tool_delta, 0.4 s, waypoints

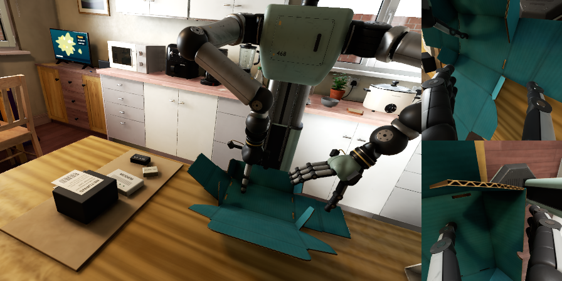R 190 462 696, 7 99 16, 36 -17 92, 126, tips 0 -76 145, 23 74 147, 0 74 147, -23 74 147. L 340 385 519, -57 82 7, 81 57 -15, 126, tips 0 76 145, 23 -74 147, 0 -74 146, -23 -74 147. Base. Camera 1313, 4 43 90, 100 -9 0

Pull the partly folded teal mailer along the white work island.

R502503506496500500491t500511504i500500500m500500500r500500500 L512499513467503508500t500500500i500500500m500501501r500500500 B500500500
